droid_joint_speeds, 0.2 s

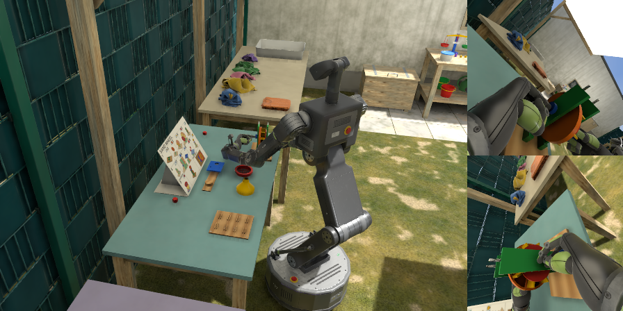R joints 31 28 -83 111 143 68 18, 454 6 114, 69 73 -4, 62 -61 -50, 0, tips 15 58 120, 25 47 120, 3 47 120, -10 44 54, -23 43 48. L joints 31 16 -19 45 -56 72 159, 526 81 111, -32 -95 4, -95 32 -6, 0, tips 21 -44 80, 17 -48 124, 6 -44 75, -10 -40 67, -22 -38 60. Torso joints 464. Base. Camera -1195 1392 1282, 71 -48 -52, -55 -84 2

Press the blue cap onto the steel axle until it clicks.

[0.00, 0.00, 0.00, 0.00, 0.00, 0.00, 0.00, 1.00, 0.003, 0.015, -0.002, -0.004, -0.007, 0.001, 0.000, 0.000, 0.000, 0.002, -0.011, 0.019, 0.000, -0.006, 0.019, 0.00, 0.00, 0.00, 0.00, 0.00, 0.00, 0.00, 1.00, 0.000, 0.000, 0.000, 0.000, 0.000, 0.000, 0.000, 0.000, 0.000, 0.000, 0.000, 0.000, 0.000, 0.000, 0.000, 0.000, 0.000, 0.000, 0.00]
